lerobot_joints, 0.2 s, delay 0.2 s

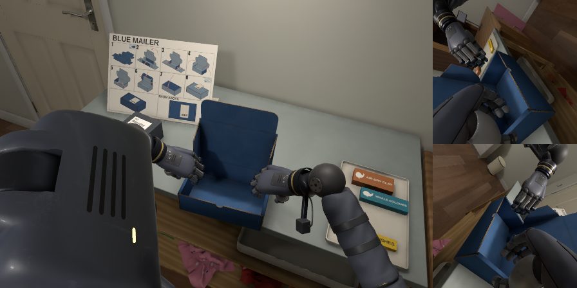R joints 43 42 -38 113 77 -73 -49, 505 -117 912, 36 6 -93, -4 100 5, 34, tips 15 22 125, 21 71 125, 4 71 125, -12 71 122, -28 74 109. L joints 55 53 -62 122 67 -57 -28, 485 122 895, 40 4 -92, -11 99 0, 33, tips 15 -23 124, 21 -71 126, 4 -71 125, -12 -72 122, -28 -74 109. Torso joints 644. Base. Camera -27 -184 1601, 67 28 -69, 40 -92 1
{"right_j1.pos": 42.8, "right_j2.pos": 41.9, "right_j3.pos": -38.0, "right_j4.pos": 113.0, "right_j5.pos": 76.7, "right_j6.pos": -72.9, "right_j7.pos": -48.7, "right_grip.pos": 35, "right_thumb_x.pos": 15.1, "right_thumb_y.pos": 22.5, "right_thumb_z.pos": 124.7, "right_index_x.pos": 20.7, "right_index_y.pos": 70.9, "right_index_z.pos": 125.2, "right_middle_x.pos": 4.3, "right_middle_y.pos": 71.4, "right_middle_z.pos": 125.3, "right_ring_x.pos": -12.0, "right_ring_y.pos": 71.4, "right_ring_z.pos": 121.8, "right_little_x.pos": -27.9, "right_little_y.pos": 73.8, "right_little_z.pos": 108.9, "left_j1.pos": 55.4, "left_j2.pos": 53.4, "left_j3.pos": -61.6, "left_j4.pos": 121.9, "left_j5.pos": 67.4, "left_j6.pos": -57.1, "left_j7.pos": -28.4, "left_grip.pos": 35, "left_thumb_x.pos": 15.1, "left_thumb_y.pos": -22.8, "left_thumb_z.pos": 124.4, "left_index_x.pos": 21.1, "left_index_y.pos": -71.1, "left_index_z.pos": 125.5, "left_middle_x.pos": 3.7, "left_middle_y.pos": -71.0, "left_middle_z.pos": 125.3, "left_ring_x.pos": -12.3, "left_ring_y.pos": -71.6, "left_ring_z.pos": 121.6, "left_little_x.pos": -27.6, "left_little_y.pos": -73.7, "left_little_z.pos": 109.3, "t1.pos": 644.1, "forward.pos": 0.0, "left.pos": 0.0, "turn_left.pos": 0.0}

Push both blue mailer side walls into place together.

{"right_j1.pos": 39.7, "right_j2.pos": 39.7, "right_j3.pos": -42.0, "right_j4.pos": 108.3, "right_j5.pos": 71.9, "right_j6.pos": -68.3, "right_j7.pos": -57.7, "right_grip.pos": 35, "right_thumb_x.pos": 15.3, "right_thumb_y.pos": 22.9, "right_thumb_z.pos": 125.0, "right_index_x.pos": 20.6, "right_index_y.pos": 71.0, "right_index_z.pos": 125.1, "right_middle_x.pos": 4.4, "right_middle_y.pos": 71.5, "right_middle_z.pos": 125.3, "right_ring_x.pos": -12.1, "right_ring_y.pos": 71.9, "right_ring_z.pos": 121.9, "right_little_x.pos": -28.0, "right_little_y.pos": 73.6, "right_little_z.pos": 108.9, "left_j1.pos": 51.8, "left_j2.pos": 52.4, "left_j3.pos": -63.4, "left_j4.pos": 117.7, "left_j5.pos": 65.4, "left_j6.pos": -52.8, "left_j7.pos": -32.3, "left_grip.pos": 35, "left_thumb_x.pos": 15.3, "left_thumb_y.pos": -22.6, "left_thumb_z.pos": 124.4, "left_index_x.pos": 21.1, "left_index_y.pos": -71.3, "left_index_z.pos": 125.6, "left_middle_x.pos": 3.8, "left_middle_y.pos": -71.1, "left_middle_z.pos": 125.3, "left_ring_x.pos": -12.2, "left_ring_y.pos": -72.0, "left_ring_z.pos": 121.6, "left_little_x.pos": -27.6, "left_little_y.pos": -73.9, "left_little_z.pos": 109.3, "t1.pos": 644.2, "forward.pos": -0.1, "left.pos": 0.0, "turn_left.pos": 0.0}
